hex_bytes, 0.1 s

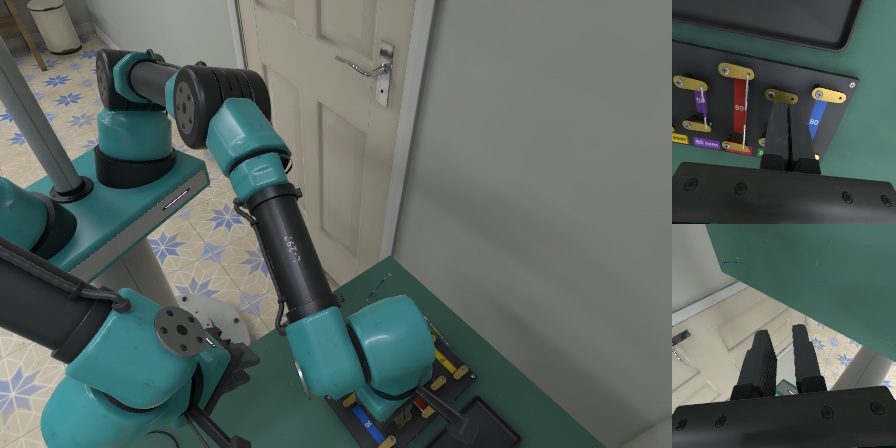R -121 517 244, 43 72 54, -47 69 -54, 19. L 94 605 221, 14 99 -4, -79 8 -61, 1. Camera 657, 1 71 70, 100 -1 0

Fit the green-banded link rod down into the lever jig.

800800800800800800CD180A81A8168268007E7FFF
